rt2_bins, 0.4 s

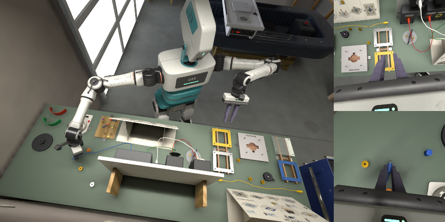R 275 -801 31, 11 -31 -94, -96 -28 -2, 13. L 426 135 277, 39 -17 -90, -38 -92 1, 25. Base. Camera 737 -411 1112, -48 22 -85, 33 94 6

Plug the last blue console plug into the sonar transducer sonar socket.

0 138 166 173 128 113 139 255 128 128 128 128 128 128 205 128 128 128
